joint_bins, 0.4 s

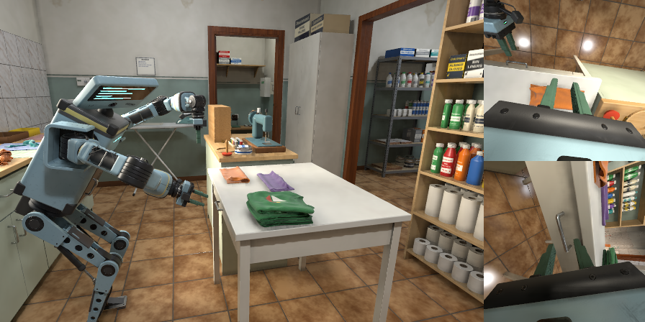R joints 111 43 -117 118 -5 -72 21, 580 -184 780, 90 4 -42, 42 1 91, 36. L joints 146 12 -101 69 -65 93 52, 576 55 1032, 1 -1 -100, 6 100 -1, 27. Torso joints 341. Base. Camera 507 -1433 1291, 20 95 -25, 98 -20 1

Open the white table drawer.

121 126 127 119 113 129 135 84 127 125 126 123 128 128 140 62 128 128 128 128
